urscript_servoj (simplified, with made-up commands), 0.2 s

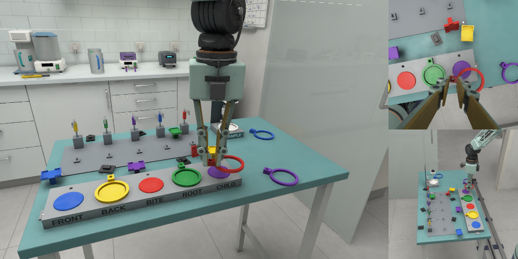R joints 62 26 113 -1 40 -42, 343 -593 91, -1 -1 -100, -33 -94 1, 20. Torso joints 32. Base. Camera -153 -353 411, 85 -33 -41, -35 -94 2
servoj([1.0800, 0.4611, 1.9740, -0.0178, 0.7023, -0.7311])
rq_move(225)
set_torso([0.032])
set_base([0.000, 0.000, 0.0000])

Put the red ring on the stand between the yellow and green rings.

servoj([1.0419, 0.4411, 2.0219, 0.0029, 0.6831, -0.3937])
rq_move(231)
set_base([0.000, 0.000, 0.0001])
